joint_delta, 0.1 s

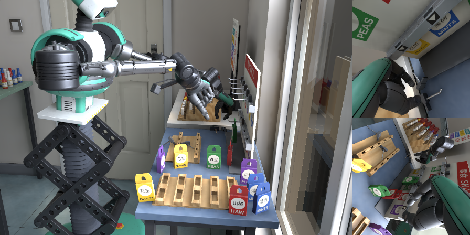R joints 112 71 -106 110 118 -47 -78, 511 -198 237, 49 4 -87, -10 99 -1, 5, tips 15 32 125, 15 61 126, 7 43 74, -10 40 66, -21 39 60. L joints 66 39 -69 87 36 -86 50, 576 238 78, -22 25 -94, -96 -22 17, 10, tips 15 -29 125, 15 -64 125, 7 -44 74, -10 -40 66, -22 -39 60. Torso joints 256. Base. Camera 528 -1213 583, -11 94 -33, 99 11 0

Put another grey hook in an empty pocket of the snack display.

R501501501501500499501501t500500500i500500500m500500500r500500500l500500500 L496502495472461514604499t500500500i500500500m500500499r500500500l500500500 B500500500
